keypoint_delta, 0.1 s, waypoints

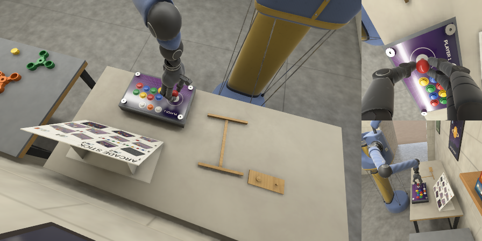R -34 652 424, 0 100 1, -66 1 -75, 24, tips 0 -23 176, 15 23 178, -15 23 177. Base. Camera 765, -1 92 40, 100 1 0

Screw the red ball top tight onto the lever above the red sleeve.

R501500500488500490508500510t500502499i500498499m500498499 B500500500
